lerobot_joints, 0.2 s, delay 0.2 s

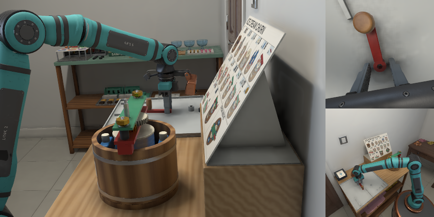R joints -61 15 95 0 69 51, 421 639 822, 0 0 -100, -17 99 0, 39. Camera 930 -628 1284, -37 87 -32, 93 37 -7
{"j1.pos": -60.6, "j2.pos": 15.4, "j3.pos": 95.3, "j4.pos": 0.0, "j5.pos": 69.2, "j6.pos": 50.8, "grip.pos": 36}

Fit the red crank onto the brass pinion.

{"j1.pos": -60.5, "j2.pos": 15.5, "j3.pos": 95.5, "j4.pos": 0.0, "j5.pos": 68.8, "j6.pos": 50.7, "grip.pos": 36}
